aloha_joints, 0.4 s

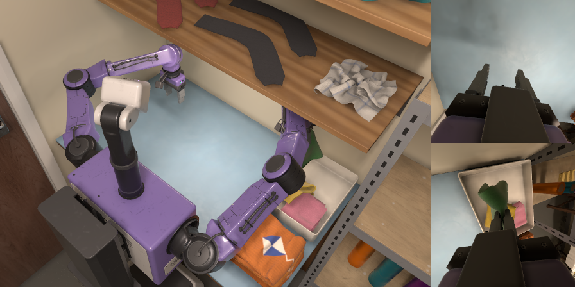R joints 121 14 52 58 -37 -112 70, 647 -221 203, 11 -40 -91, -5 -91 40, 9. L joints 105 60 85 94 -46 -116 72, 539 325 157, 6 0 -100, 0 -100 0, 59. Torso joints 641. Base. Camera -241 -493 1189, 51 39 -76, 64 -77 4
[1.831, 1.054, 1.485, 1.637, -0.796, -2.024, 1.260, 0.63, 2.104, 0.244, 0.914, 1.008, -0.645, -1.946, 1.224, 0.10, 0.641, 0.000, 0.000, 0.000]

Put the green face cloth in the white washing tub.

[1.830, 1.053, 1.485, 1.637, -0.796, -2.024, 1.260, 0.63, 2.067, 0.356, 0.905, 0.945, -0.753, -1.875, 1.051, 0.06, 0.641, 0.000, 0.000, 0.000]
